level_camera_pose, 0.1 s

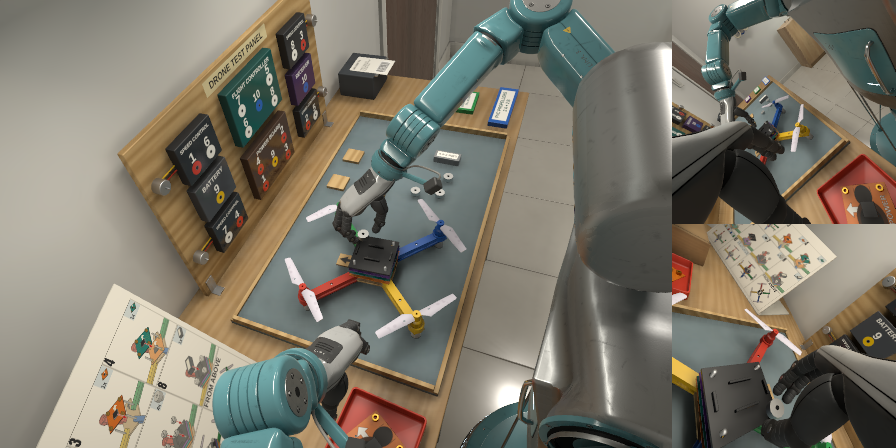R -21 674 565, 1 100 1, -96 1 -28, 30, tips 15 24 124, 24 69 126, 6 69 125. L -55 595 238, 0 100 0, -40 0 -92, 96, tips 15 12 123, 21 -104 125, 4 -106 125. Base. Camera 778, -8 75 66, 99 11 0
R495668391501600501404501472030t500500500i500500500m500500500 L486649309500600500460500408096t500500500i500500500m500500500 B500500500

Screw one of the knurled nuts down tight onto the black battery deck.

R494669391501600501416501446024t500505500i500494500m500495500 Li500499500m500501500
